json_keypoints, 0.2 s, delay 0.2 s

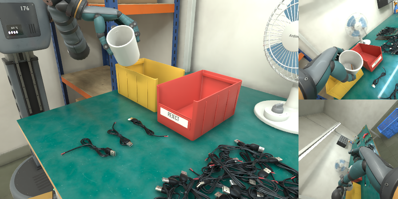R 503 -227 442, 18 98 12, 98 -17 -7, 96, tips 15 -12 123, 21 106 124, 4 106 125, -13 107 122, -28 104 102. L 556 159 234, 34 26 -90, -36 -85 -38, 70, tips 15 -7 125, 20 -93 126, 4 -93 125, -13 -89 122, -28 -91 108. Camera 1070 -190 351, -68 60 -43, 66 75 0
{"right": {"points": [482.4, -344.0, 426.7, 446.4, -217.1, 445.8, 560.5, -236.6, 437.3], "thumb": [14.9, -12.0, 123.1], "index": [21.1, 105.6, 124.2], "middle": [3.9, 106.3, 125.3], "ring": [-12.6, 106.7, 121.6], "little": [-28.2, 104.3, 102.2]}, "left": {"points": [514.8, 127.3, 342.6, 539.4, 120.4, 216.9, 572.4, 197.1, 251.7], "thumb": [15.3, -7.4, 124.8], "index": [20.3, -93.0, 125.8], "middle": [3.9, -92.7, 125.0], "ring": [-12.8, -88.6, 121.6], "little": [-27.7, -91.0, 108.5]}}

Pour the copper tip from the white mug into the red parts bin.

{"right": {"points": [482.3, -343.9, 426.7, 446.3, -216.9, 445.7, 560.4, -236.4, 437.4]}, "left": {"points": [564.0, 161.5, 357.3, 568.6, 186.4, 234.0, 605.7, 241.7, 269.8], "thumb": [16.9, -41.0, 119.2], "index": [19.9, -77.5, 126.7], "middle": [4.6, -78.1, 124.0], "ring": [-12.7, -86.5, 121.6], "little": [-27.6, -91.3, 109.1]}}
